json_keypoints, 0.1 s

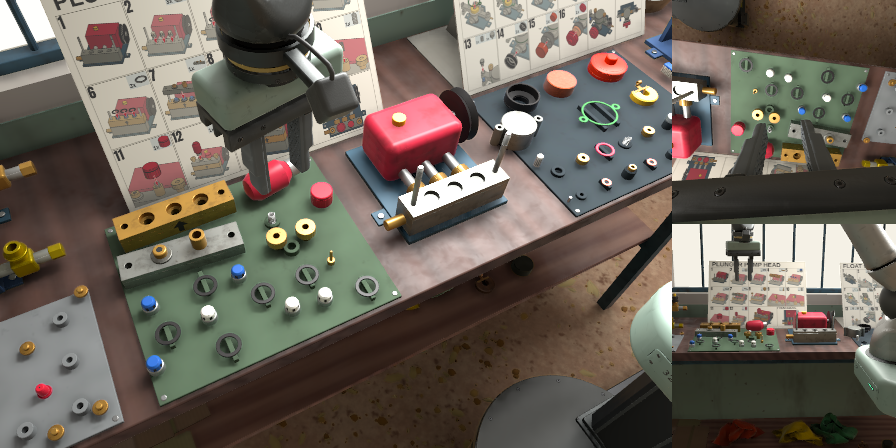R 474 -322 245, 0 0 -100, 98 21 0, 34. Camera 587 5 621, -28 -53 -80, -89 45 1
{"arm": {"points": [474.2, -322.5, 365.0, 447.7, -328.0, 245.0, 500.2, -316.6, 244.9]}}

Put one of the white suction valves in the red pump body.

{"arm": {"points": [466.9, -318.1, 335.0, 445.6, -326.8, 215.0, 487.5, -309.2, 215.0]}}
